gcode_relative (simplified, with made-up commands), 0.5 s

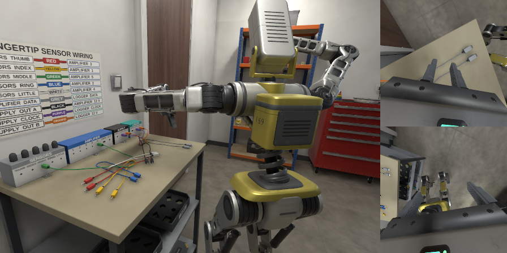R 290 -180 352, 0 0 -100, 0 -100 0, 110. L 437 306 106, 9 -30 -95, -96 -29 0, 33. Base. Camera -596 425 388, 94 -20 -27, -20 -98 4

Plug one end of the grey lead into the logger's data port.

T2 G91 G1 X-40.9 Y-52.4 Z-14.0 A-0.1 B0.3 C-34.2 S32.8
